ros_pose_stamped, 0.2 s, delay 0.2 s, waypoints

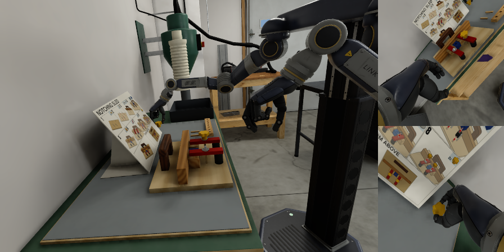R 596 -570 69, 0 0 -100, 98 -19 0, 19, tips 15 22 124, 15 70 125, 6 43 67, -10 40 60, -21 40 54. L 423 137 215, 0 0 -100, -77 64 0, 38, tips 15 -20 124, 24 -73 125, 7 -73 125, -10 -40 66, -21 -39 60. Base. Camera 775 545 417, -30 -90 -33, -93 35 -11
right_pose: {position: {x: 0.5958, y: -0.5695, z: 0.0689}, orientation: {x: 0.771, y: 0.636, z: -0.001, w: 0.001}}
right_gripper: {position: 0.0194}
right_thumb: {thumb_x: 0.0153, thumb_y: 0.0225, thumb_z: 0.1242}
right_index: {index_x: 0.0148, index_y: 0.0703, index_z: 0.1254}
right_middle: {middle_x: 0.0065, middle_y: 0.0434, middle_z: 0.0675}
right_ring: {ring_x: -0.0096, ring_y: 0.0401, ring_z: 0.0598}
right_little: {little_x: -0.0211, little_y: 0.0398, little_z: 0.0543}
left_pose: {position: {x: 0.4235, y: 0.1374, z: 0.2154}, orientation: {x: -0.422, y: 0.907, z: 0.000, w: 0.002}}
left_gripper: {position: 0.0381}
left_thumb: {thumb_x: 0.0150, thumb_y: -0.0200, thumb_z: 0.1241}
left_index: {index_x: 0.0240, index_y: -0.0732, index_z: 0.1254}
left_middle: {middle_x: 0.0067, middle_y: -0.0731, middle_z: 0.1254}
left_ring: {ring_x: -0.0099, ring_y: -0.0400, ring_z: 0.0660}
left_little: {little_x: -0.0214, little_y: -0.0394, little_z: 0.0597}
base: {forward: 0.0000, left: 0.0000, turn_left: 0.000}

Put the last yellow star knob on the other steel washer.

right_pose: {position: {x: 0.5450, y: -0.5392, z: 0.1445}, orientation: {x: 0.663, y: 0.748, z: 0.003, w: 0.001}}
right_gripper: {position: 0.0049}
right_thumb: {thumb_x: 0.0163, thumb_y: 0.0369, thumb_z: 0.1211}
right_index: {index_x: 0.0165, index_y: 0.0564, index_z: 0.1223}
right_middle: {middle_x: 0.0065, middle_y: 0.0434, middle_z: 0.0645}
right_ring: {ring_x: -0.0096, ring_y: 0.0411, ring_z: 0.0568}
right_little: {little_x: -0.0211, little_y: 0.0408, little_z: 0.0523}
left_pose: {position: {x: 0.4229, y: 0.1382, z: 0.2155}, orientation: {x: -0.421, y: 0.907, z: 0.000, w: 0.000}}
left_gripper: {position: 0.0387}
left_thumb: {thumb_x: 0.0151, thumb_y: -0.0201, thumb_z: 0.1241}
left_index: {index_x: 0.0239, index_y: -0.0732, index_z: 0.1253}
left_ring: {ring_x: -0.0099, ring_y: -0.0403, ring_z: 0.0658}
left_little: {little_x: -0.0208, little_y: -0.0392, little_z: 0.0590}
